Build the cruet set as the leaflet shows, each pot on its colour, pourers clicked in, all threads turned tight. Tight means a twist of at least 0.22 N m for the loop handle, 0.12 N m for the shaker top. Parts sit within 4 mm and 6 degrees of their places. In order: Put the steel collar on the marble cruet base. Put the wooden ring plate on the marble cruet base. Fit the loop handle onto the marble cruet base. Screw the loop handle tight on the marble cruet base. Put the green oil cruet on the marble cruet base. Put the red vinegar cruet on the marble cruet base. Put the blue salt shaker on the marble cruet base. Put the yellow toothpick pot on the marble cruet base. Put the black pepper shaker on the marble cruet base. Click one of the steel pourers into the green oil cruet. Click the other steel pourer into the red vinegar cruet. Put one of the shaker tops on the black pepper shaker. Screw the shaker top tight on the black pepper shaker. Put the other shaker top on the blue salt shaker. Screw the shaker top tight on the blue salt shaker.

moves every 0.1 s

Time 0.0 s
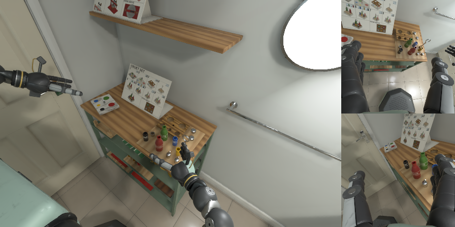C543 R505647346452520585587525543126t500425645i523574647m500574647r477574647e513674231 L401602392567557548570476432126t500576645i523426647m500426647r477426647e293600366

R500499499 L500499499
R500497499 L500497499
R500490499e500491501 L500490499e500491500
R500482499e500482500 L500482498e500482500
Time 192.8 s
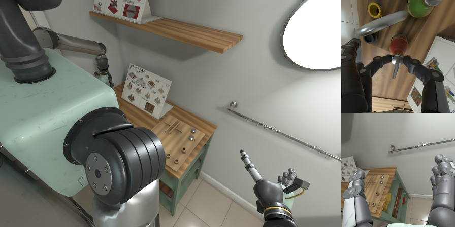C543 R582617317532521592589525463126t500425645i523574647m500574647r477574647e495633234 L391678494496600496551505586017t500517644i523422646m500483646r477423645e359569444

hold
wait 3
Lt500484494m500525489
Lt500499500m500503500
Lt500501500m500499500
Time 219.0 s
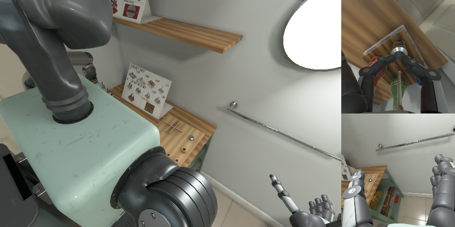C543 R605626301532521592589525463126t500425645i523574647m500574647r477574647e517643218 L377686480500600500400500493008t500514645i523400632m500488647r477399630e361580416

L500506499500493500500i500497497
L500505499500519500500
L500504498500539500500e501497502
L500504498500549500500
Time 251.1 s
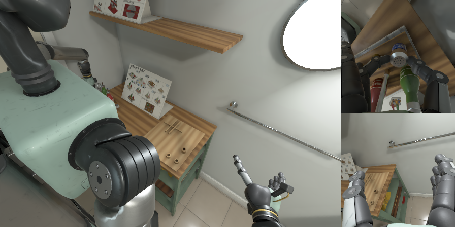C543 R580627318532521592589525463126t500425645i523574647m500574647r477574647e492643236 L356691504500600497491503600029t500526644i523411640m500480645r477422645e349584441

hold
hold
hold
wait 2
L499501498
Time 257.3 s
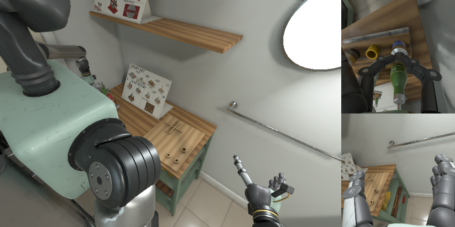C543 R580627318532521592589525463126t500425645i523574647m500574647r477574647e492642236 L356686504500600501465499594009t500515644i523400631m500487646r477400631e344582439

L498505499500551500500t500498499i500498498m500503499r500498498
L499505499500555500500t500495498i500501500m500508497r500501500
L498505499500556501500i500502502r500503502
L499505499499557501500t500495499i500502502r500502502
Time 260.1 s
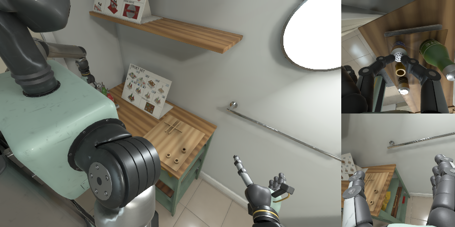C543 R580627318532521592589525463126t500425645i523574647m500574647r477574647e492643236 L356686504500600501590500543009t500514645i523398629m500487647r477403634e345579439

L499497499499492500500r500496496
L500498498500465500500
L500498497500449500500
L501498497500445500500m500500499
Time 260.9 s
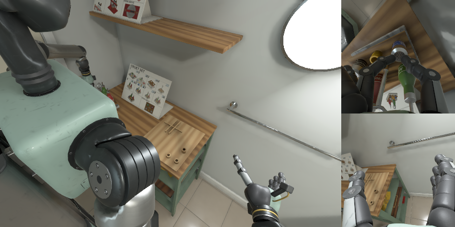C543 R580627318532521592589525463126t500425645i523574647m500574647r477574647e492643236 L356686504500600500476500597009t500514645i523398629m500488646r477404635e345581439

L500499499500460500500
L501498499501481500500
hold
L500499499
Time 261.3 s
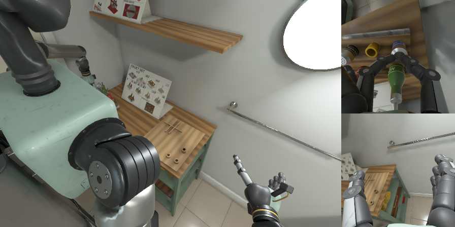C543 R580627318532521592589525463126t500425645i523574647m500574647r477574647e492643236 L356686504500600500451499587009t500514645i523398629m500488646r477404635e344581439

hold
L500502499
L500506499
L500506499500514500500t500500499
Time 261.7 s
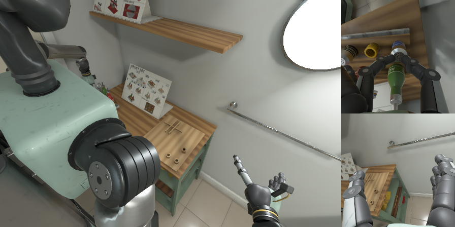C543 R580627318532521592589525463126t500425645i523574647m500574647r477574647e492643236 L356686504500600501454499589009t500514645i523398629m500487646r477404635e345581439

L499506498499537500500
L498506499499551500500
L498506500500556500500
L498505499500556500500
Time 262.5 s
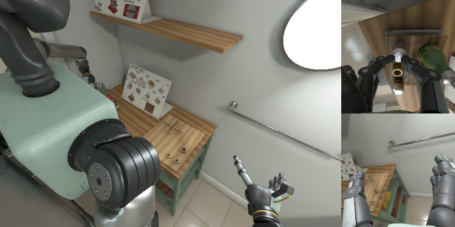C543 R580627318532521592589525463126t500425645i523574647m500574647r477574647e492643236 L356687504500600500587500549010t500514645i523398629m500487647r477404635e346579440

L499498499500520500500
L499497499500491500500
L500497498500464500500
L500498497500449500500
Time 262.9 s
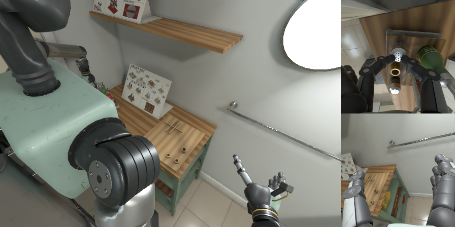C543 R580627318532521592589525463126t500425645i523574647m500574647r477574647e492643236 L356686505500600500571500570009t500514645i523398629m500488647r477404635e345579440

L500499497500446500500
L501499498500445500500
L501499499500445500500
L501499499500445500500
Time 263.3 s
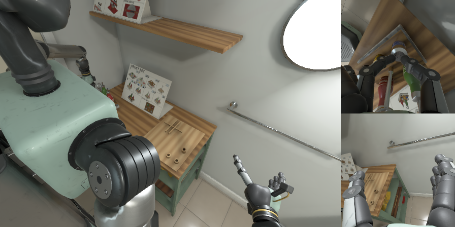C543 R580627318532521592589525463126t500425645i523574647m500574647r477574647e492643236 L356686504500600500496500600008t500514645i523398629m500488647r477404635e345581439

L501499499500446500500
L500501499500460500500e502500501
L500506499500482500500
L500506499500510500500
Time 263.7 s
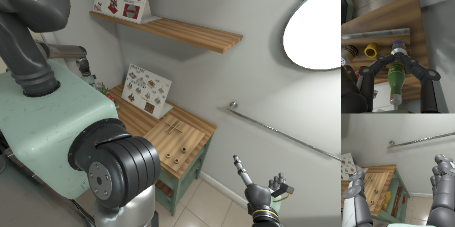C543 R580627318532521592589525463126t500425645i523574647m500574647r477574647e492643236 L356686504500600500453500588009t500514645i523398629m500487647r477404635e345581439

L499506498500537500500
L499507499500551500500
L498506499500556500500
L498506499500557501500
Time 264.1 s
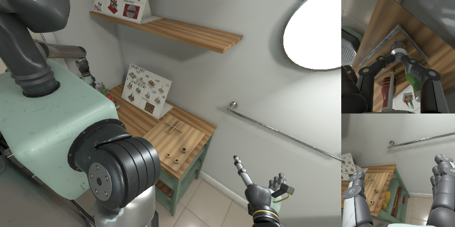C543 R580627318532521592589525463126t500425645i523574647m500574647r477574647e492643236 L356687504500600501524499597009t500514645i523398629m500487647r477404635e345581439

L498506499499557501500t500501500
L499506500499556500500
L499506500499557500500e506495503
L499503500500543500500e502496502
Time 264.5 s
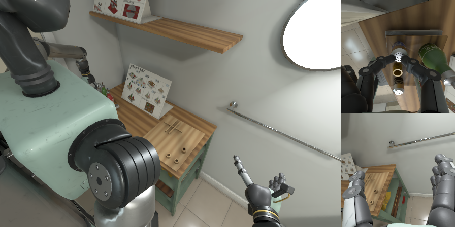C543 R580627318532521592589525463126t500425645i523574647m500574647r477574647e492643236 L356687504500600500587500550009t500514645i523398629m500487646r477404635e346579440

L499499499500520500500
L499497499500491500500
L500497498500465500500
L500498497500450500500t500499500
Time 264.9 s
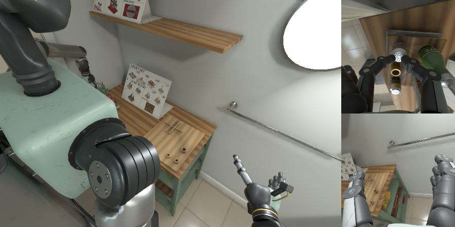C543 R580627318532521592589525463126t500425645i523574647m500574647r477574647e492643236 L356686504500600500571500570009t500515645i523398629m500488647r477404635e345579439

L501498497500445500500
L501499498500445500500
L501499499500445500500
L501499499500445500500
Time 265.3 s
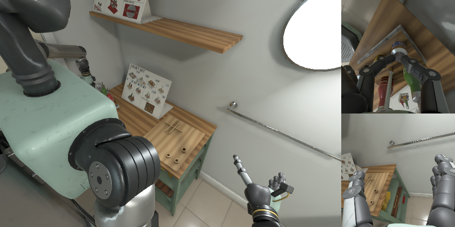C543 R580627318532521592589525463126t500425645i523574647m500574647r477574647e492643236 L356686504500600500496500600008t500514645i523398629m500488647r477404635e345581439

L501499499500445500500e502500502
L501502499500460500500
L501506499500482500500
L499506499500510500500
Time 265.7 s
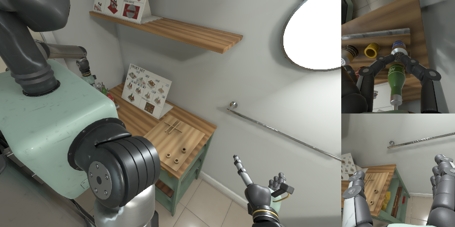C543 R580627318532521592589525463126t500425645i523574647m500574647r477574647e492642236 L356687504500600500453500588010t500514645i523398629m500487647r477404635e346581439

L498506499500536500500
L498506499500552500500m500501499
L498506499500556500500
L498506499499556500500
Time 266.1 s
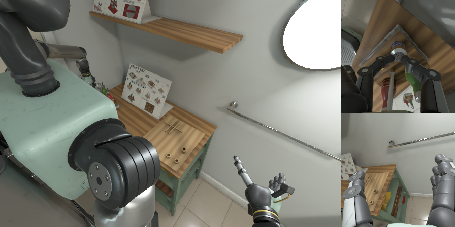C543 R580627318532521592589525463126t500425645i523574647m500574647r477574647e492642236 L356687504500600501524499597010t500514644i523398629m500486647r477404635e345581439

L498506499499556501500t500501501m500502500
L498506499500557501500m500503500
L498506499500557500500e503495502
L498503500499542500500e505494502
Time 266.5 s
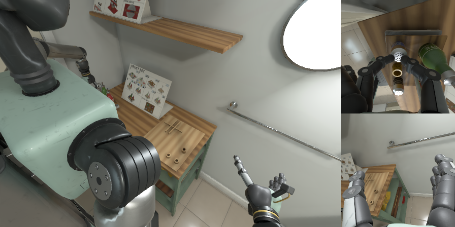C543 R580627318532521592589525463126t500425645i523574647m500574647r477574647e492642236 L356687504500600501587499550010t500514645i523398629m500486647r477404635e346579440

L498499499499520501500m500504499
L499497499499491501500m500504499
L500498498500465500500m500502500
L500498497500450500500m500499500
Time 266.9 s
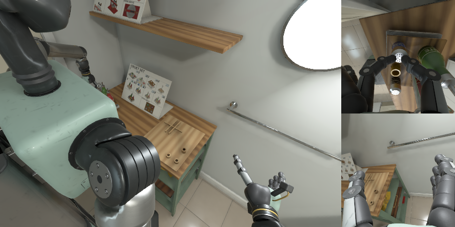C543 R580627318532521592589525463126t500425645i523574647m500574647r477574647e492643236 L356687504499600500571500570008t500515645i523398629m500489646r477404635e346579440

L500498497500445500500
L501499498501445500500
L501499499500445500500
L501499499500446499500
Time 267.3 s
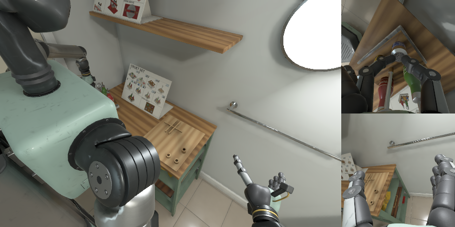C543 R580627318532521592589525463126t500425645i523574647m500574647r477574647e492643236 L356686504500600500496500600009t500515645i523398629m500488646r477404635e345580439

L502499499500445500500
L500499499500460500500
L500499499500482500500
hold
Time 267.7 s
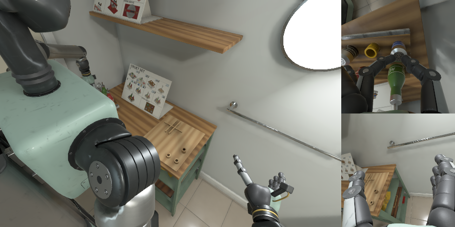C543 R580627318532521592589525463126t500425645i523574647m500574647r477574647e492643236 L356686504500600500451500587009t500515645i523398629m500488646r477404635e345581439

hold
L500500499
L500503499
L500506499500504500500
L499506499500523500500
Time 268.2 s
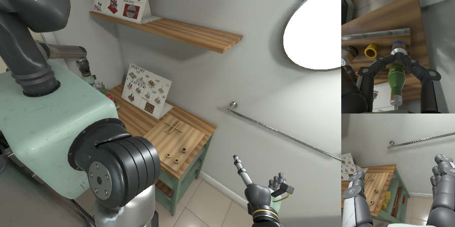C543 R580627318532521592589525463126t500425645i523574647m500574647r477574647e492643236 L356687504500600500453500588009t500515645i523398629m500488646r477404635e346582440

L498506499500543500500t500499499m500500501
L498506499500554500500e501496501
L498506499500556500500m500500501e502494502
L498506500500557500500e503497502
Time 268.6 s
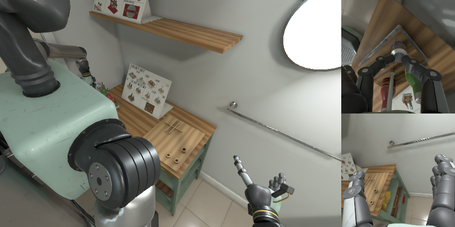C543 R580627318532521592589525463126t500425645i523574647m500574647r477574647e492643236 L356687504500600500523500597011t500515645i523398629m500487646r477404635e346580440

L499506500500556501500m500501501
L499505500500557501500t500498500
L499505500500552500500
L499501499500533500500m500503500
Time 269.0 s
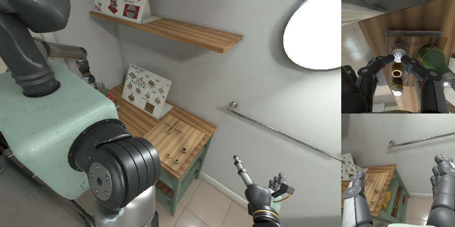C543 R580627318532521592589525463126t500425645i523574647m500574647r477574647e492643236 L356687505500600500586500551012t500514644i523398629m500485647r477404635e346579440

L499497498500509500500m500504500
L499497498500479500500
L500498498500457500500
L501498497500447500500t500500501
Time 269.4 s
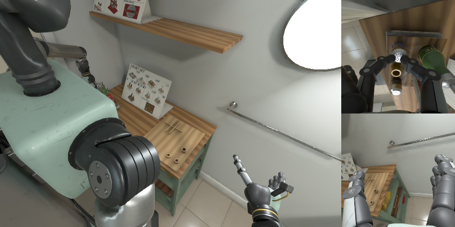C543 R580627318532521592589525463126t500425645i523574647m500574647r477574647e492643236 L356687504500600500573500568008t500513645i523398629m500488647r477404635e345579440

L501499498500445500500m500501499
L501499499500445500500t500501500m500500499
L501499499500445499500
L501499499500444499500m500499500
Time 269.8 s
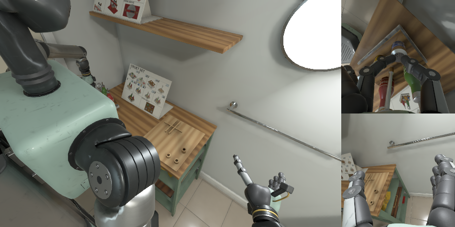C543 R580627318532521592589525463126t500425645i523574647m500574647r477574647e492643236 L356686504500600500498500600008t500514645i523398629m500488646r477404635e345581439

L500500499500449500500
L501504499500469500500
L501507499500492500500
L500507500500521500500
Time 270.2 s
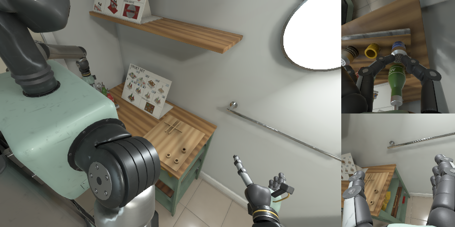C543 R580627318532521592589525463126t500425645i523574647m500574647r477574647e492643236 L356687504500600500452500588010t500514645i523398629m500487646r477404635e345582439

L499507500500544500500
L499506500500555500500
L499506500500557501500t500500501
L499506500500557501500
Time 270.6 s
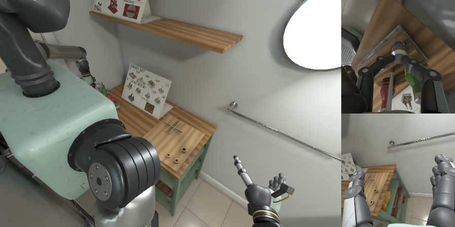C543 R580627318532521592589525463126t500425645i523574647m500574647r477574647e492643236 L356687504500600500522500598010t500514644i523398629m500487646r477404635e345581439

L499506500500557500500e503497503
L499506500499558500500e506496504
L499506499499553501500
L499502499500533501500m500502501
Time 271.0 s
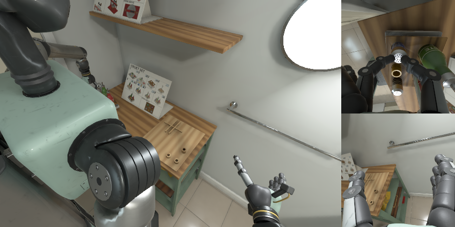C543 R580627318532521592589525463126t500425645i523574647m500574647r477574647e492643236 L356687505500600500586500551010t500514645i523398629m500487646r477404635e347579440

L498498498500509500500
L499498498499480500500
L500498497500457500500
L501498497500448500500m500500499
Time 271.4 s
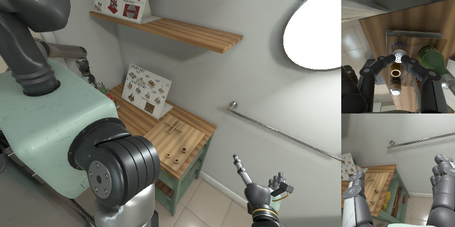C543 R580627318532521592589525463126t500425645i523574647m500574647r477574647e492643236 L356687505499600500572500569009t500514645i523398629m500488647r477404635e346580440

L501499498500446500500
L501499499500444500500
L501499499500445500500m500499500
L500499499500445500500
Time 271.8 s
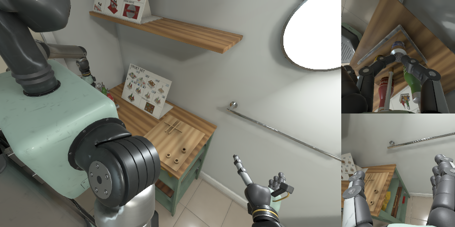C543 R580627318532521592589525463126t500425645i523574647m500574647r477574647e492643236 L356687504500600500498500600009t500514645i523398629m500488646r477404635e345581439

L500499499501449500500
L501499499501469500500
L501500499500489500500
hold
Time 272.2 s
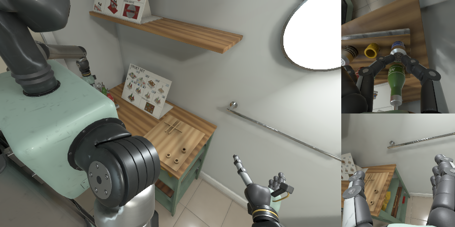C543 R580627318532521592589525463126t500425645i523574647m500574647r477574647e492643236 L356687504499600500451500587010t500514645i523398629m500487647r477404635e345582439

L500499499
hold
L499500499
L499504499
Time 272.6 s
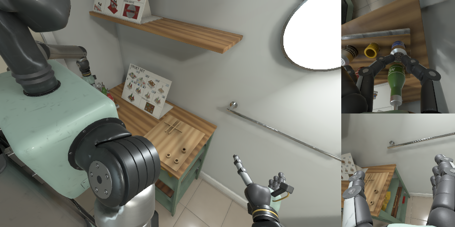C543 R580627318532521592589525463126t500425645i523574647m500574647r477574647e492643236 L356687504499600500451500587010t500514645i523398629m500487647r477404635e345582439

L500509499e505499502
L499513499e505501502
L499517500500502500500m500501501
L498518500500510500500t500499500
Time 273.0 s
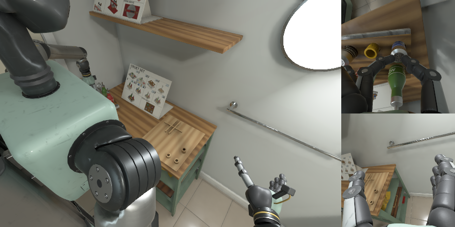C543 R581627317532521592589526463126t500425645i523574647m500574647r477574647e492643236 L357687504500600501452499588010t500515645i523398629m500487645r477404635e346582440

L498517500499519500500m500501502
L498517500498526500500m500501503
L498517500499529501500
L498517500499531501500
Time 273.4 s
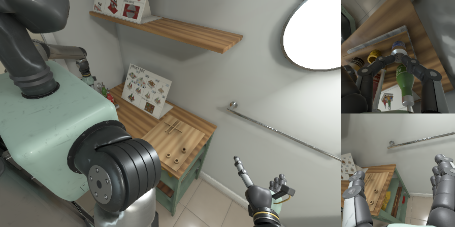C543 R580627317532521592589526463126t500425645i523574647m500574647r477574647e492643236 L356687504500600501483499599010t500515645i523398629m500487645r477404635e346582440

L498517500499531501500t500498500m500500504
L498517501499531501500
L498517501499531500500t500497500
L498518501499531500500
